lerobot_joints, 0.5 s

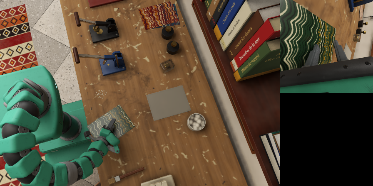R joints 50 17 29 30 -2 14 -49, 371 -186 32, 48 66 -58, 33 47 82, 38. Torso joints 374. Camera 450 -434 1300, 8 28 -96, 96 -27 0
{"j1.pos": 49.5, "j2.pos": 16.7, "j3.pos": 29.1, "j4.pos": 29.9, "j5.pos": -1.7, "j6.pos": 13.9, "j7.pos": -48.6, "grip.pos": 35, "t1.pos": 373.6}

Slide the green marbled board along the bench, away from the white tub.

{"j1.pos": 61.9, "j2.pos": 16.8, "j3.pos": 26.3, "j4.pos": 31.8, "j5.pos": -6.6, "j6.pos": 13.6, "j7.pos": -50.1, "grip.pos": 37, "t1.pos": 373.4}
